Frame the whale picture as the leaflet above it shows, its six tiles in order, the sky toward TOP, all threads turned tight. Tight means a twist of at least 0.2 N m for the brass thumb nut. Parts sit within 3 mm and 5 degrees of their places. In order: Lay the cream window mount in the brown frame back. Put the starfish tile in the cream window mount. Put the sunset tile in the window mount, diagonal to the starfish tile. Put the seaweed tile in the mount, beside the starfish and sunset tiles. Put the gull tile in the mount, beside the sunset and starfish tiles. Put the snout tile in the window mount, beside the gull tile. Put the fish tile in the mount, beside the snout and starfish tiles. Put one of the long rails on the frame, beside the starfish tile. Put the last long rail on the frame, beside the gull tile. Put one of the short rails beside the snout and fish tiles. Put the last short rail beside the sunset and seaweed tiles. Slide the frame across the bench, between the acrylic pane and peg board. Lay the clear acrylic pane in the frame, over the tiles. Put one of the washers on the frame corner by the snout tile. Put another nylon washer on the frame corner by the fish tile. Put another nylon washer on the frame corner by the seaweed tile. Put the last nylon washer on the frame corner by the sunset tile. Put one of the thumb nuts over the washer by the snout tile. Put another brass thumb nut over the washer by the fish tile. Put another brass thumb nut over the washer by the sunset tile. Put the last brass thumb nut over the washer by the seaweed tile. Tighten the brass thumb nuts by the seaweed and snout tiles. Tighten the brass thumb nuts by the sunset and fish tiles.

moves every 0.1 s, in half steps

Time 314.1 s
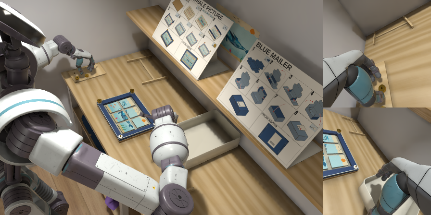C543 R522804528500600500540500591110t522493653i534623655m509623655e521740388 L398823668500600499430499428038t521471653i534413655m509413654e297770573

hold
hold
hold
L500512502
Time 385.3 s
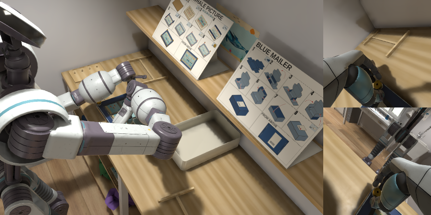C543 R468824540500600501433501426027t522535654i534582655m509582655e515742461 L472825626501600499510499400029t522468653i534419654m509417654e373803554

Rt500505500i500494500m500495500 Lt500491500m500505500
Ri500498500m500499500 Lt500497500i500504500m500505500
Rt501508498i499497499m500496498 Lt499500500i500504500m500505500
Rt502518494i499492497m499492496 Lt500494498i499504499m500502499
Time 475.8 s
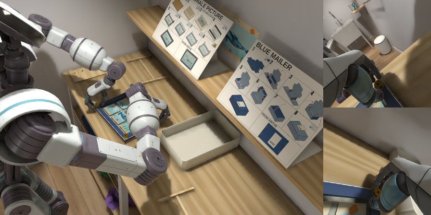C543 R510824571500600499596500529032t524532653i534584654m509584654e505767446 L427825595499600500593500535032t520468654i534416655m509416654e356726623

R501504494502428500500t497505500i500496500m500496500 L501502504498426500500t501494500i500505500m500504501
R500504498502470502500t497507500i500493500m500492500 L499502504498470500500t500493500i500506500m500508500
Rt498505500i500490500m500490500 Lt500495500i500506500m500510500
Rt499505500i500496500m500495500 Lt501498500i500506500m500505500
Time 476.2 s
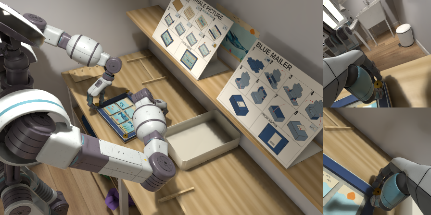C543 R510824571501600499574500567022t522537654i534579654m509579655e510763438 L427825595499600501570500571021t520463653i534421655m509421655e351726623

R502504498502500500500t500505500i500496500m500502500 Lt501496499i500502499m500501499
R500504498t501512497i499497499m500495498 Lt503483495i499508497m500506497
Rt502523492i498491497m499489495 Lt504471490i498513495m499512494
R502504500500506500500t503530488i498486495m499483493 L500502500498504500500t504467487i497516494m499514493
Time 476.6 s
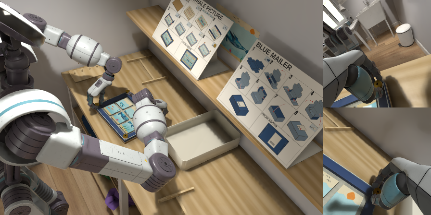C543 R510824571500600500574500567016t522540654i534575655m509578655e510763438 L427825595499600501570500571016t520461653i534424654m509425654e351726623

R502504502500542500500t503527489i498488495m499485493e478518531 L500502498498542500500i497516494e526500502
R504504503500586498500t503528489i498486495m499484493 L498502498500586500500i497517494m500512495
R503502505498610498500i497488496e429544595 L498502498500610502500t504469488
R504502503498610498500t507530488m499483493 L496502497502610502500
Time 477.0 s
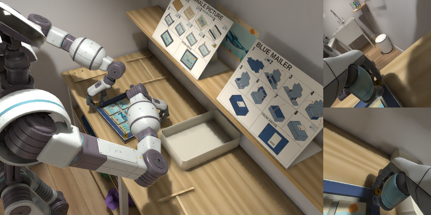C543 R510824571499600500595501533014t518541653i534572653m509577654e501769449 L427825595500600500592500538012t524458652i534423654m508429652e357726623

R502502500499574496500 L496502499502574502500
R500502498497532495500t507528490i499495498m499484493 Lt494471488i497519493m500505497
Rt506525492i500498499m499486495 L498500500t490475490i497518494m500502499
Rm499484494 Lt488478492i498516495m500499500
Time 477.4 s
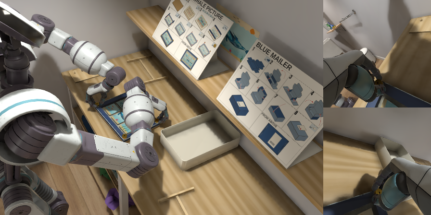C543 R510824571500600499599500490012t519541653i533569653m509579655e494772459 L427825595499600500600501497010t530457652i533422655m508432651e360727623

Rt506520494m499487495 L498500500500502500500t487480492i499514495
Rt502507498i500499500m500495498 Lt487482493i499512496m501498500
Rt500500499i499500500m500500499 Lt486485495i498511497m501498501
Rt500499500i500501500m500501500 Lt487486495i498513496m501498501
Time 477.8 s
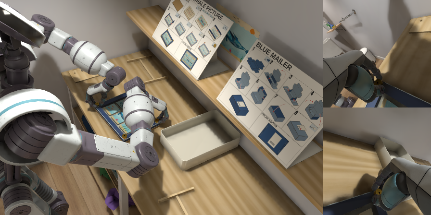C543 R510824571501600499599499490014t519540653i533569653m509579655e494772459 L427825595500600500600500497012t528458653i534422655m508430652e360727623

Lt487485494
Rt501500500i500501500m500501500
R500504498500500500500t500499500i500503500m500503500 Lt499487496m500500501
Rt501494500i500509501m500506500 Lt502488497
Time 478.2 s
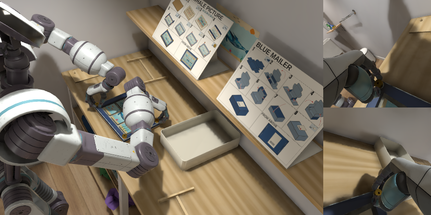C543 R510824571500600499599499489018t519538653i533571653m509581655e494772459 L427825595499600500600501497010t515456651i535423655m509430652e360727623

Rt502492500i500513501m500505500
Rt502492500i500510501m500502499 Lt503488497m501499501
Rt503493501 Lt503490498i498510498m501498501
Rt502495501i501501501m500499500 Lt503492498i498509498m501497501
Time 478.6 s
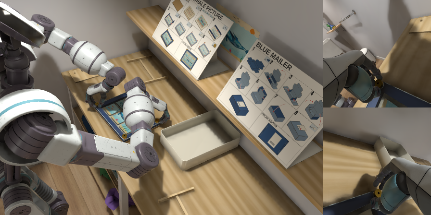C543 R511824571500600499599500489032t521532652i533583654m509585654e494772458 L427825595499600500600501497010t516457652i535423655m509430653e360727623

R498502500500494500500t502496501 Lt503494499i498508498m500496501
R498502498500458500500e536486457 Lt504496499i498507498
R497502493500414500500 Lt505498500i498506498
R497502491500390502500e577458396 L500502500t505498500
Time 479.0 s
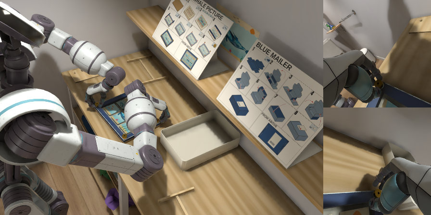C543 R510824571501600499598499519034t524530653i534583655m509584655e501769450 L427825595499600500600501496014t516459652i534423655m509426654e360727623

R497504491500390502500t498500500i500497500m500498500e572450403 Lt506496500i499507498
R499504496502426502500t498505500i500494500m500495500 Lt505494499m500502499
Rt498509500i500494500m500491500 Lt505493499i499508498m500503499
R498504502502492502500t499511500i500494500m500494500 Li498507498
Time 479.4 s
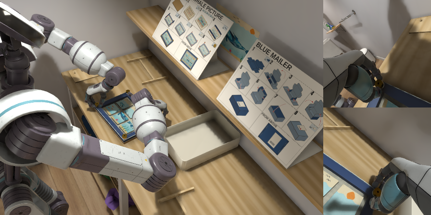C543 R510824570501600499575500566027t522532653i534579655m509580655e510762438 L427825595499600500600501496013t518459653i534423655m509427654e360727623

R502504500502498500500t499508500i500497500m500499500 Lt505494499m500501500
Rt500505498i499496499m500497498 Lt505495499
Rt501513495i498492497m500492496 Lt505496499i499506498m500499500
Rt502525490i497486495m499486494 Lt505497499
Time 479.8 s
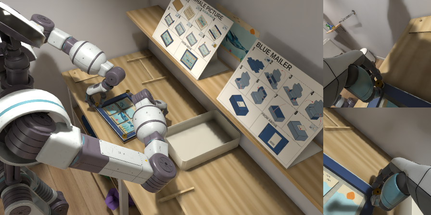C543 R510824570500600500575500567017t522540652i534575655m509578654e510762437 L427825595500600500600501496013t518459653i534423655m509428654e360727623

R500502500500504500500t503527489i498485494m499486493 Li499505498
R500502502498542500500t503529489i498483494m499485494 Lt506495499i499507498
R499502504498584500500e447540570 Lt506491498i499509497m500502499
R499502504500608500500 Lt506485496i498511497m500505498
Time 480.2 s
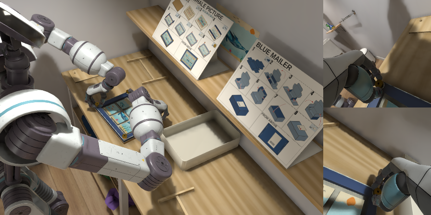C543 R510824570500600500591500542012t519541652i535571654m508576653e505767443 L427825595499600500600501496014t519459653i534423655m509427653e360727623

R501502504498610498500t507528489i497487495e425538603 Lt506483496i498512497m499506498
R500502502496574497500 Li498512496
R500500500496530497500t512527490i497490496 Lt506485496m500501500
R500500498498508498500 Lt506489497i498509497m500498501
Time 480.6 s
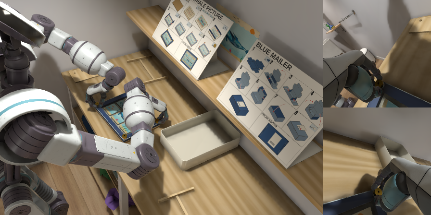C543 R510824570500600500600500491012t514542651i535569653m509577654e495772457 L427825595500600500600500496010t519458653i535423655m508432652e360726623

Rt514525491i497491496 Lt506492498i498508498m501496501
Rt515524492i497491497 Lt505495499i498507498m500496501
Rt512519494i498493497m499487495 Lt505496499i499506498
Rt505508498i499497499m500495498 Lt505496499
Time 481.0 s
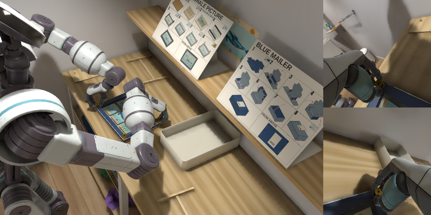C543 R510824570501600499600499490012t515541651i535570653m509577654e495772457 L427825595499600500600501496013t519459653i534423655m509428653e360727623

Rt499500500i500500499m501500500 Lt506494499i499508498m500501500
Rt499500500i500501500m500501500 Lt506490498i498509498m500502500
Rt500499500 Lt506486497i498511497m500504499
R500502500i500501500m499501500 Lt506487497
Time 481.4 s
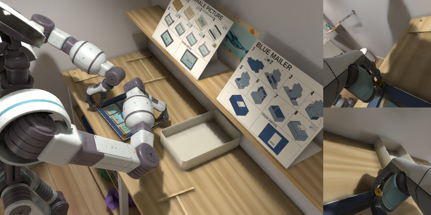C543 R510824570501600499599499490016t513539652i535571653m509579655e495772458 L427825595500600500600500496012t519459653i534423655m509429653e360726623

Rt501498500i500503500m500502500 Lt506490497i498509497m500501499
Rt503494500i500510500m500507499 Lt506493498i498508497m500498500
Rt507492501i499513501m500506500 Lt505495499i498506498m500497501
Rt509491502i498512501m500503500
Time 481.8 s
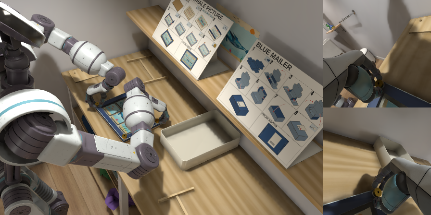C543 R510824570501600499599499489027t516535651i535580654m509584654e495772458 L427825595499600500600501496013t519459653i534423655m509429653e360727623

R500502502500494500500t509493502i499505501m500499500 Lt506492498i499508498m500500501
R500502500500458500500t507495501i499500500 Lt506490497i499510497m500502499
R500502498500414502500t505496501i500498500e563470418
R501502494500390502500t502497501 Lt506490498i498509497m500501499
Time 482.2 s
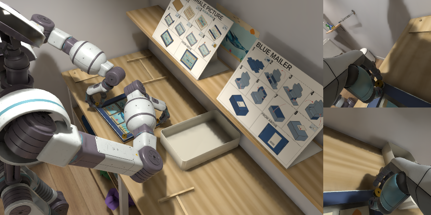C543 R510824570501600499598500520034t526530653i534584654m509584654e501770450 L427825595500600500600500496013t519459653i534423655m509429653e360727623

R501502492502390502500t498498500e572448403 Lt506489498m500501500
R499504494502428502500t495504500i500497500m500496500 Lt506487497i498511497m500502500
R500502498502470500500t495508500i500493500m500492500 Li498511497
Rt497512500i500490500m500490500 Lt506489497i498510497m500500499
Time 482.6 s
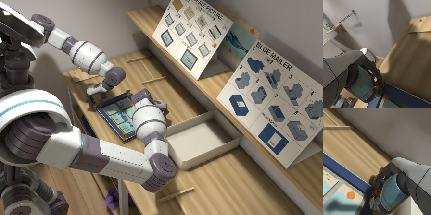C543 R510824569501600499575500567029t523532653i534581654m509580654e510762437 L427825595499600500600501496011t520459653i535423655m509431653e360726623

Rt498511500i500496500m500496500 Lt506492498i498508497m500498500
Rt499505500i500496500m500501500 Lt506494499i498507498m500497501
Rt500503499m500497499 Lt505494499
Rt501515495i498491497m500490496 Lt506492499i498509498
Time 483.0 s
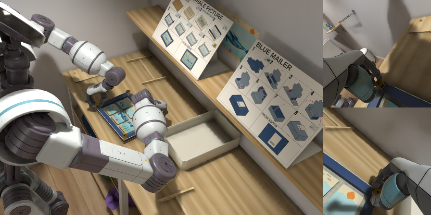C543 R510824569501600499574500567018t522539653i534576655m509578655e510762437 L427825595499600500600501496013t520459653i534423655m509428653e360726623

Rt502527490i497486495m499484494 Lt506492498
Rt503532487i497484494m499483492 Li499508498
R500502500500506500500i498484494m499482492 Lt505494499i499506498
R502504500500542500500 Lt505495499m500499500
R502502502500584500500t502528489i497486495m499483493e450542566
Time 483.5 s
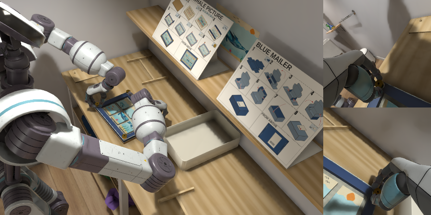C543 R510824570500600500582500558013t522541653i534572654m510577654e508765439 L427825595499600500600501496014t520460653i534423655m509428653e360726623

R502502502500608500500i497488496
R502502502498610498500t504523492i498492497m498485494e426540601 Lt505494499i499507498
R500502500496576497500t508522493i498494498m498487495 Lt505491498m500501500
Rt512520494i498495498 Li499508498
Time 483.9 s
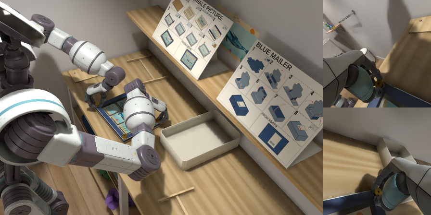C543 R510824570500600500600500493012t514542652i534570653m509578655e495773456 L427825595500600500600500496014t519460653i534423655m509427653e360726623

Rt513519494
Rt514519494m499485494
R502502498500502500500t512515496i499496499m499488495 Lt504494499i498506499
R502502498t504506499i499499500m500495499 Lt502498500i499502500
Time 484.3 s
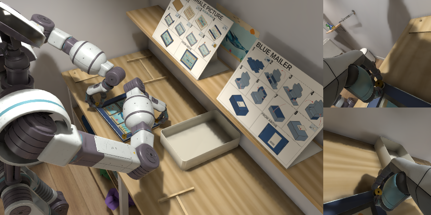C543 R510824570500600500600500491012t514541652i534570653m509578655e495773457 L427825595500600500600500496013t519460653i534423655m509428653e360726623

Rt499500500i500501500m500501500 Lt500501500i500499500
Lm500499500
Rt501500500i500501500m500501500 Lt500501500m500498500
Rt502499500i500501500m500501500 Lt501501500i500499500
Rt502498500i500503500m500503500 Lt501503500i500497500m500496500
